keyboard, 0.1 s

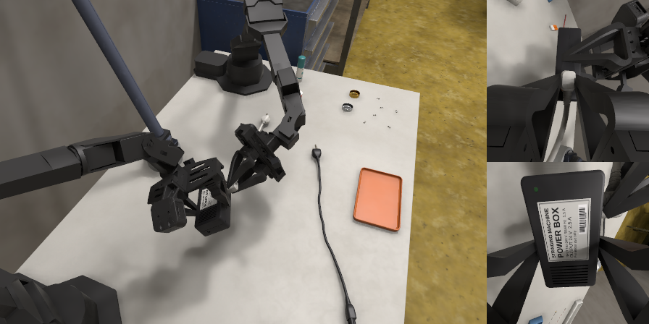R -59 546 376, 51 86 -1, 86 -50 5, 60. L -21 530 420, -67 34 -66, -52 -85 9, 15. Camera 700, 0 74 68, 100 0 0

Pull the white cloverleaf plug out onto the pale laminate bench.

R> a3 f4 s2 k1 q1 j1 x10 L> d7 r1 s1 q1 x10
